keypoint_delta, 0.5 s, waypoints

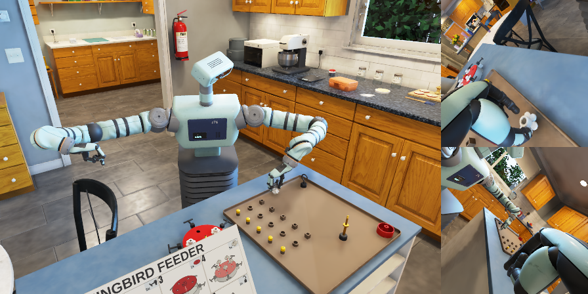R -443 551 967, 42 91 4, 90 -42 9, 0, tips 18 37 67, 15 40 105, 5 37 63. L 221 717 1043, 0 100 0, 91 0 43, 15, tips 13 -20 104, 13 -59 105, 6 -36 62. Base. Camera 752, 0 45 89, 100 1 0

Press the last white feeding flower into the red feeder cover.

R500500500t501500500i500500500m500500500 L499504500497500497505500501t500500500i500500500m500500500 B500500500
